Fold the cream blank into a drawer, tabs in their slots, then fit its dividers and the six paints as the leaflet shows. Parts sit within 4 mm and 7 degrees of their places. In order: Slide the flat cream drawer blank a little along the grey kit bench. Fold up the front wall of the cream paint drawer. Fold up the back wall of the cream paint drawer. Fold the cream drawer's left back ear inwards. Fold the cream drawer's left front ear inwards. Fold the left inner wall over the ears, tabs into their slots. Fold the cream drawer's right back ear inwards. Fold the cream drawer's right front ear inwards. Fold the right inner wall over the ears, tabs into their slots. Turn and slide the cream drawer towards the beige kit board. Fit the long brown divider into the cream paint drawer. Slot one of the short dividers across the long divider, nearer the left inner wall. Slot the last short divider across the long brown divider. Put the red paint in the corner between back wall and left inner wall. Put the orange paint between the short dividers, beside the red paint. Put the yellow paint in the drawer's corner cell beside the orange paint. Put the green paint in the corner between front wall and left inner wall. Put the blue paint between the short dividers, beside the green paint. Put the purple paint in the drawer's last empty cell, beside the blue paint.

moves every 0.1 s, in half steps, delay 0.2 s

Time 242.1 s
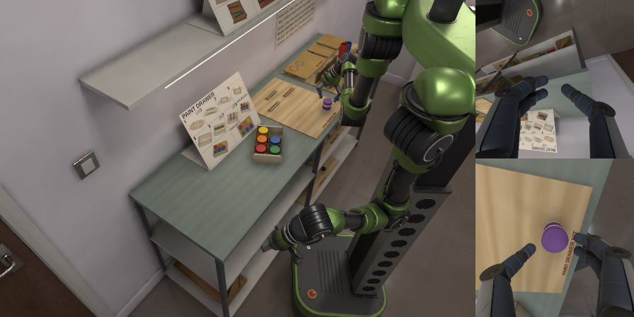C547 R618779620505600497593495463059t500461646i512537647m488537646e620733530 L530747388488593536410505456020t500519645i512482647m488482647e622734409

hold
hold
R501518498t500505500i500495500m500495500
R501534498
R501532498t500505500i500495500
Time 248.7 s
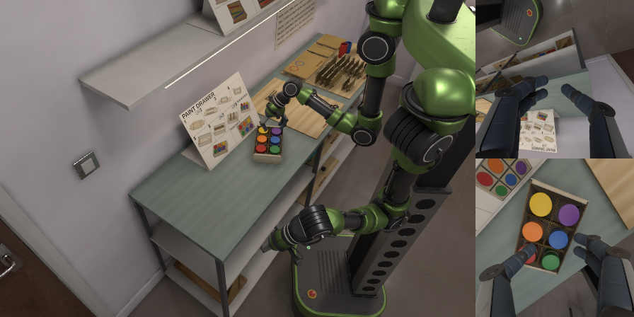C547 R539765547499599514596497529057t500462645i512537647m488537647e629734506 L530747388488592536410505456020t500519645i512482647m488482647e622734409

R477448434514504509500
R488470462
R495486483
hold
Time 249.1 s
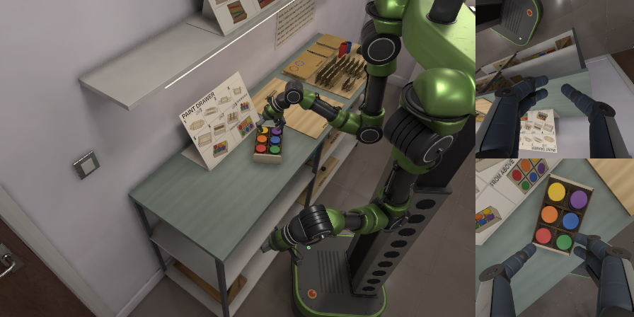C547 R534754533494597525596500526058t500462645i512537647m488537647e633734511 L530747388488592536410505456020t500519645i512482647m488482647e622734409

hold
hold
hold
hold
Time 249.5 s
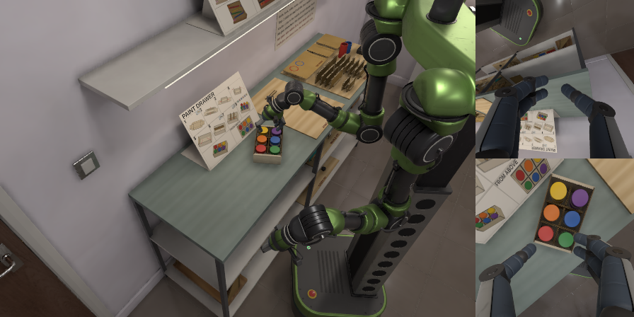C547 R534753532493597525597500526058t500462645i512537647m488537647e632734511 L530747388488592536410505456020t500519645i512482647m488482647e622734409

hold
R503498499
hold
hold
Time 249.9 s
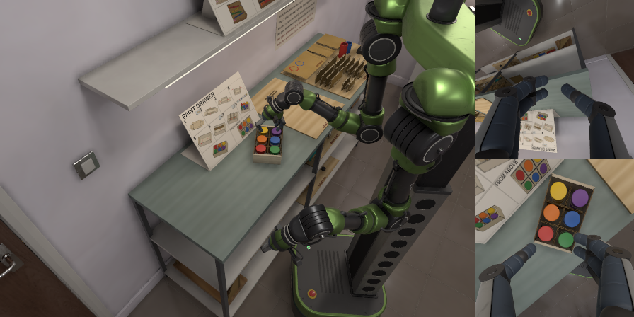C547 R534753532493597525597500526058t500462645i512537647m488537647e632734511 L530747388488592536410505456020t500519645i512482647m488482647e622734409

hold
hold
hold
hold
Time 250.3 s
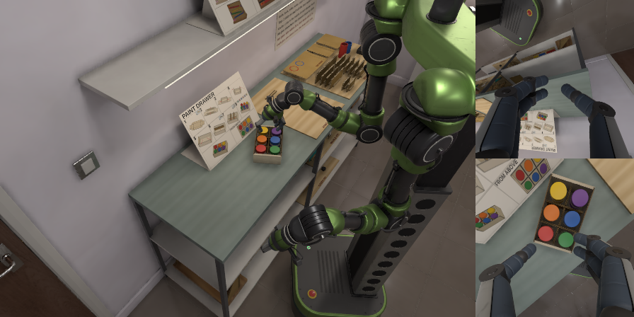C547 R534753532493597525597500526058t500462645i512537647m488537647e632734511 L530747388488592536410505456020t500519645i512482647m488482647e622734409

done
